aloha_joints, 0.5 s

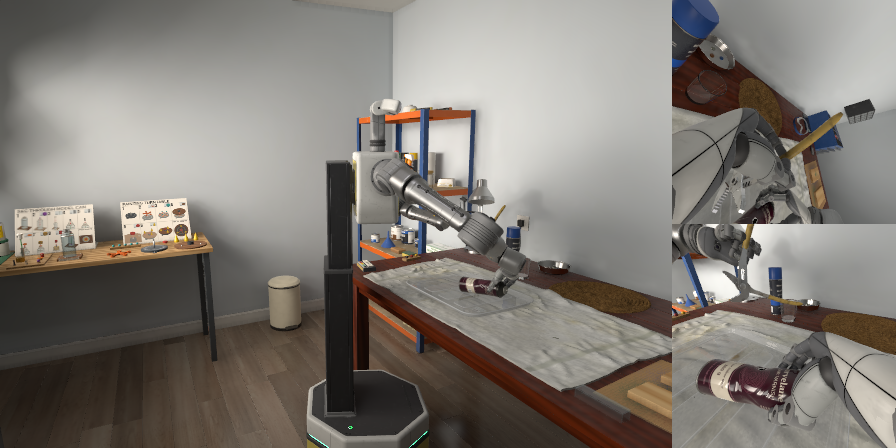R joints 42 58 -75 110 81 -21 19, 515 -120 76, -33 47 -82, 78 62 3, 56, tips 13 15 134, 25 86 135, 6 88 135, -11 88 131. L joints 22 55 -52 120 14 -11 145, 569 87 278, 5 -100 0, -92 -4 40, 0, tips 19 -44 120, 19 -64 123, 7 -48 68, -11 -46 60. Torso joints 793. Base. Camera -145 -1745 660, 1 98 -19, 100 -2 -2
[0.379, 0.960, -0.904, 2.086, 0.253, -0.194, 2.533, 0.00, 0.019, -0.044, 0.120, 0.019, -0.064, 0.123, 0.007, -0.048, 0.068, -0.011, -0.046, 0.060, 0.727, 1.008, -1.303, 1.917, 1.410, -0.364, 0.337, 0.54, 0.013, 0.015, 0.134, 0.025, 0.086, 0.135, 0.006, 0.088, 0.135, -0.011, 0.088, 0.131, 0.793, 0.000, 0.000, 0.000]

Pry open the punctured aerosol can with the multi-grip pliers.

[0.330, 0.866, -0.863, 2.079, 0.169, -0.237, 2.488, 0.00, 0.022, -0.073, 0.104, 0.026, -0.034, 0.102, 0.007, -0.048, 0.068, -0.011, -0.045, 0.061, 0.337, 0.869, -0.973, 1.992, 0.615, -0.537, 1.003, 0.39, 0.018, 0.066, 0.116, 0.023, 0.056, 0.128, 0.006, 0.070, 0.131, -0.011, 0.080, 0.130, 0.793, 0.000, 0.000, 0.000]
